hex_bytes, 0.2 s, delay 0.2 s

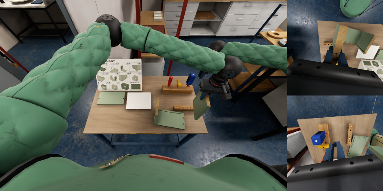R 402 564 564, -1 100 0, 16 0 -99, 11. L 330 504 337, -1 100 -1, -98 -1 17, 16. Base. Head 0 54. Camera 858, -1 82 57, 100 1 0

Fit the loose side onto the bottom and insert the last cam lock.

7FC8007FE800800800FF17FF807A58800800800FFF800800800800800
